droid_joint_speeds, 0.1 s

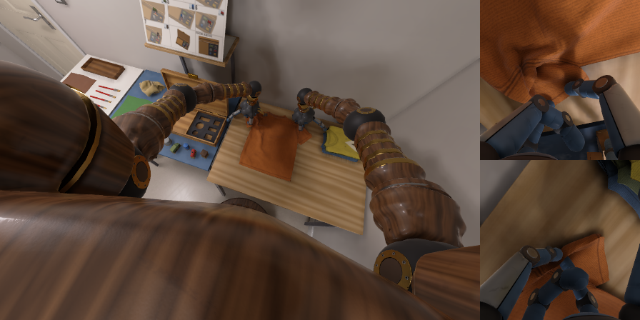R joints 9 66 -118 38 79 -63 -132, 806 -196 26, 3 -29 -96, -99 9 -6, 0, tips 0 -8 177, 140 0 161, -1 12 179, 26 0 113. L joints 26 58 -99 58 62 -70 69, 751 177 22, 0 7 -100, -88 -47 -3, 31, tips 0 24 176, -26 0 114, 0 -27 179, -140 0 160. Torso joints 533. Base. Head 18 69. Camera 94 18 971, 34 11 -93, 31 -95 0

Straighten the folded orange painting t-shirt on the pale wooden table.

[0.00, 0.00, 0.00, 0.00, 0.00, 0.00, 0.00, 1.00, 0.000, 0.000, 0.000, 0.000, 0.000, 0.000, 0.000, 0.000, 0.000, 0.000, 0.000, 0.000, 0.00, -0.02, 0.00, -0.02, -0.01, 0.02, -0.01, 0.84, 0.000, 0.000, 0.000, 0.000, 0.000, 0.000, 0.000, 0.000, 0.000, 0.000, 0.000, 0.000, 0.000, 0.000, 0.000, 0.00, 0.00, 0.00]
